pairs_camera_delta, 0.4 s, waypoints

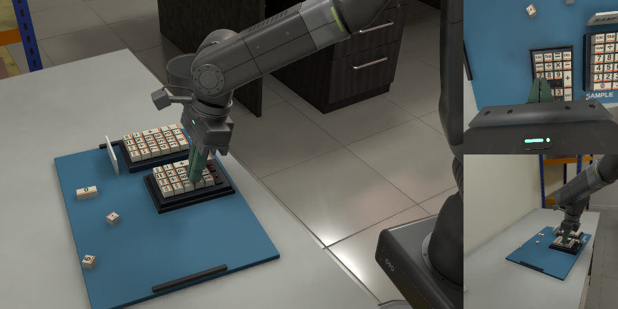R -67 33 990, -23 83 50, -38 -55 74, 3. Base. Camera 685, -1 -80 -60

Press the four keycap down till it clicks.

position x=+0 y=+11 z=+8 rotation rx=+0.1 ry=+0.3 rz=+0.5 grip=+4 | base forward=+0 left=+0 turn_left=+0.0
